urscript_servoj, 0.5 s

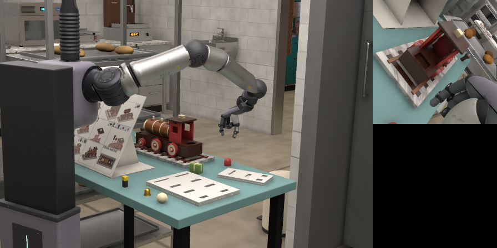R joints 131 44 -5 65 9 -76 -121, 464 -381 120, -4 1 -100, 13 99 0, 23, tips 13 15 104, 13 64 105, 5 37 62, -9 34 55. Torso joints 829. Base. Camera -1357 -1273 615, 84 49 -22, 51 -86 2
servoj([2.2800, 0.7764, -0.0936, 1.1364, 0.1530, -1.3257, -2.1103])
rq_move(182)
set_thumb([0.013, 0.015, 0.104])
set_index([0.013, 0.064, 0.105])
set_middle([0.005, 0.037, 0.062])
set_ring([-0.009, 0.034, 0.055])
set_torso([0.829])
set_base([0.000, 0.000, 0.0000])

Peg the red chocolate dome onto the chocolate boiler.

servoj([2.1042, 0.8238, -0.0051, 1.1110, 0.1658, -1.2138, -2.2253])
rq_move(181)
set_thumb([0.013, 0.014, 0.104])
set_base([0.000, 0.000, 0.0001])
